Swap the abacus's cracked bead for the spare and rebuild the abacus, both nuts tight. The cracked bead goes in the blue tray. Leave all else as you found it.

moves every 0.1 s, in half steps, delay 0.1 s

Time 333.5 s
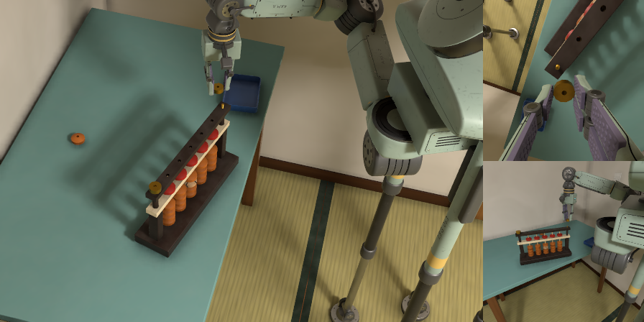C549 R504824597500600499401500489027e586788624

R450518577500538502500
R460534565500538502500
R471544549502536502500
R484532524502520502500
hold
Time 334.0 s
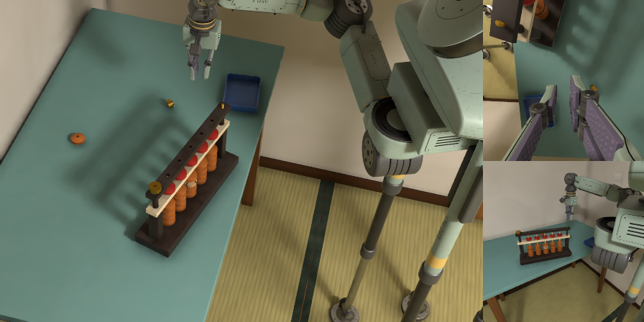C549 R494832612500600499402500520016e581791624

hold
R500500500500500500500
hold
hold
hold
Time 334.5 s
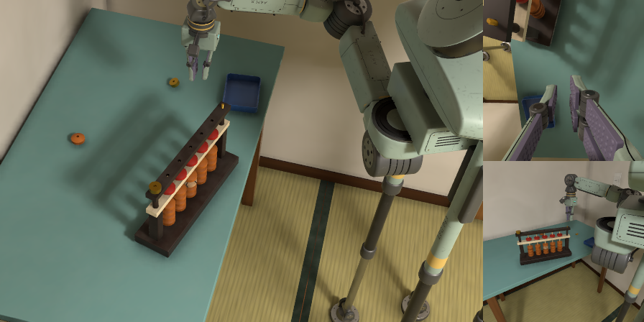C549 R494832612500600499402500520016e581791624

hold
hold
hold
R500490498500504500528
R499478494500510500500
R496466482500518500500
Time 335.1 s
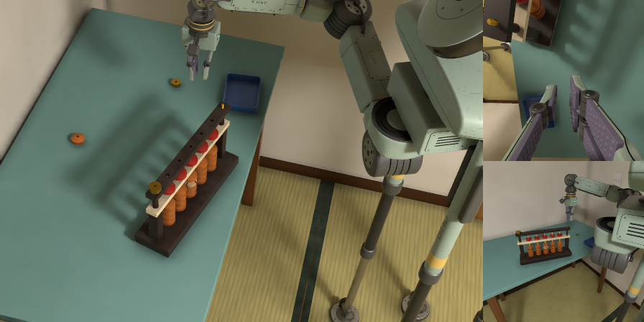C549 R494830611500600499402500522018e581790624

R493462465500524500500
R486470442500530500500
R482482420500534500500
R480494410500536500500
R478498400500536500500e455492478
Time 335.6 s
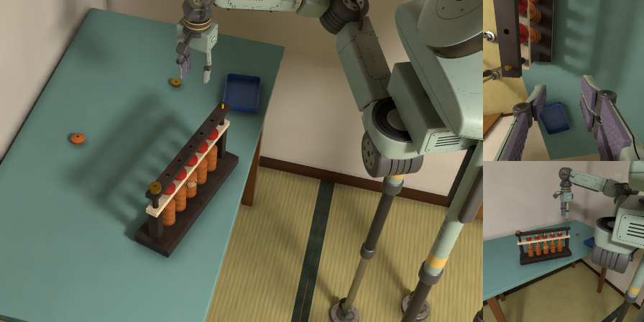C549 R491823597500600500411500547044e575783619

R476500399500536500500e445504478
R476502401500534500500e448498474
R478502402500536500500
R480500400498536500500
R478498398498536500500
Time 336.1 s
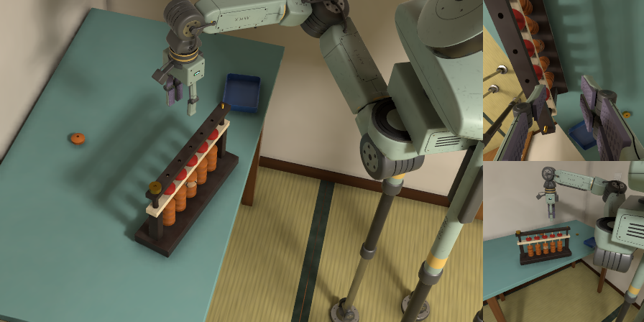C549 R485823570500600500432500573044e561781611

R478500398500536500500e442494457
R476500401500536500500e438506457
R476500399498536502500e441500451
R478500400500536502500e448494445
R480500400500536502500e441508442
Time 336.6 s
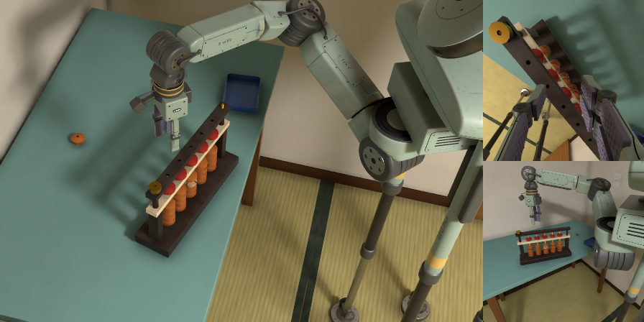C549 R479823543500600500460500592044e546779597

R479500406500532500500e446512444
R482500422498528500500
R487500444498522502500
R493500465500512502500
R497500484500504500500
